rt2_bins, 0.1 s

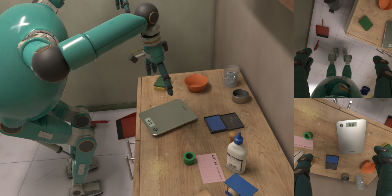R 435 -458 229, 10 3 -99, -8 100 2, 126, tips 0 -75 146, 12 74 147, -12 74 147. L 439 -22 343, 0 0 -100, 0 -100 0, 126, tips 0 75 145, 12 -74 147, -12 -74 147. Camera 199 -1211 738, 19 78 -59, 94 -31 -11

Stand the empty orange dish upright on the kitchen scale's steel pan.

0 142 139 122 128 121 133 0 128 128 128 128 128 128 128 128 128 128 128 128 128 128 128 0 128 128 128 128 128 128 128 128 128
